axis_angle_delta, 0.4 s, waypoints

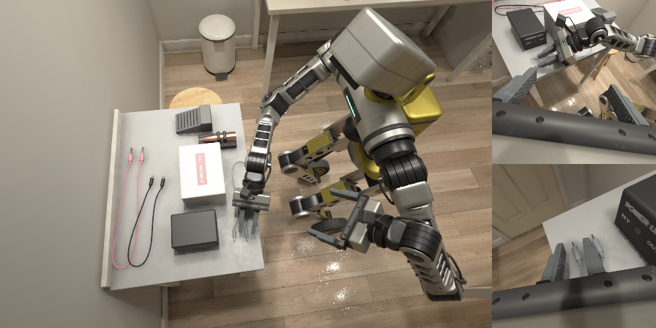R 453 254 40, 26 79 -56, 95 -31 0, 28. L 271 284 239, 57 -55 -61, -68 -73 2, 110. Base. Camera 513 424 903, -10 -41 -91, -98 17 3

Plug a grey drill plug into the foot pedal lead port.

right position: 0.0 0.0 -2.6; rotation: 0.01 -0.27 -0.96 0.6
left position: 0.0 0.0 0.0
